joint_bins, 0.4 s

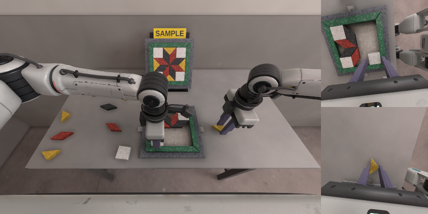R joints 100 59 -115 119 -94 73 -29, 387 -260 35, 0 0 -100, -100 2 0, 32. L joints 84 17 -94 113 82 -87 7, 337 13 49, 1 0 -100, -100 0 -1, 54. Torso joints 335. Base. Head 0 53. Camera 145 0 496, 61 0 -79, 0 -100 0

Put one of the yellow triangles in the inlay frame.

131 89 143 112 145 136 148 1 130 170 130 152 131 128 108 108 128 128 128 128 128 128
